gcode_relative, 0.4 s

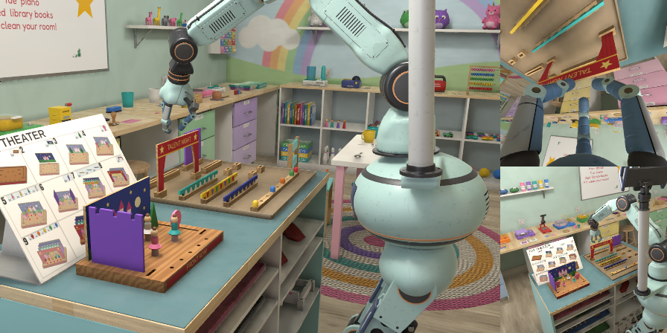R 619 64 214, 30 -28 -91, 84 53 11, 30, tips 0 -24 146, 20 11 146, -20 12 147. Base. Camera -120 1361 476, 35 -90 -25, -93 -36 2

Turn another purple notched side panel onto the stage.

G91 G1 X29.9 Y-91.9 Z-2.5 A0.9 B-1.3 C-10.9 S31.0
